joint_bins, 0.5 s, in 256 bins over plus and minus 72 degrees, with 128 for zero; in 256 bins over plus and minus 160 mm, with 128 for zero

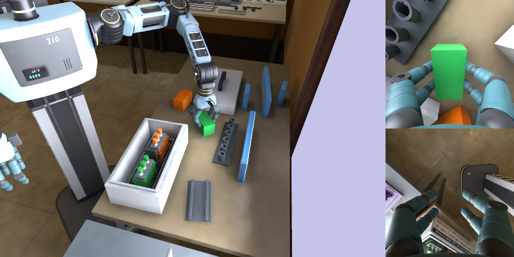R joints 84 64 -81 131 91 -95 -109, 362 -200 190, 0 0 -100, -100 6 0, 41, tips 19 -29 131, 19 29 131, -19 29 131, -19 -29 131. L joints 57 93 -80 111 -97 68 -85, 357 446 51, -1 0 -100, -24 -97 0, 42, tips 19 28 130, 19 -30 131, -19 -30 131, -19 29 131. Torso joints 707. Base. Camera 984 -86 735, -60 45 -66, 60 80 0

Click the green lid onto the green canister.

128 128 128 128 128 128 128 94 128 128 128 128 128 128 128 128 128 128 128 128 139 129 146 140 138 155 124 62 128 128 128 128 128 128 128 128 128 128 128 128 128 128 128 128
